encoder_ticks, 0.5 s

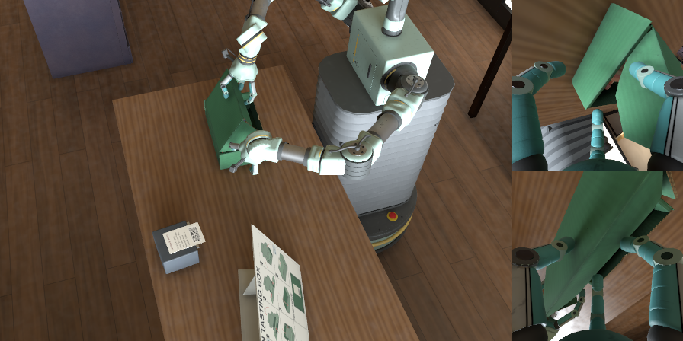R joints 126 8 -121 84 -85 81 40, 555 -20 199, 21 0 -98, -98 -1 -21, 66, tips 0 -41 147, 35 20 147, -36 20 147. L joints 97 42 -99 79 -78 81 -26, 571 172 106, -2 -56 -83, 85 -45 28, 90, tips 0 52 146, 46 -26 146, -46 -27 147. Torso joints 244. Base. Camera 906 1322 1586, -18 -58 -80, -96 29 1
3482,2144,675,3006,1084,2967,2504,66,0,-41,147,35,20,147,-36,20,147,3146,2531,926,2946,1159,2975,1751,90,0,52,146,46,-26,146,-46,-27,147,244,0,0,2048

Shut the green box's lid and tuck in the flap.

3486,2145,673,3029,1079,2962,2556,65,0,-39,147,37,18,147,-36,21,146,3119,2520,928,2953,1154,2940,1770,90,0,53,146,46,-26,146,-46,-26,147,244,0,0,2048
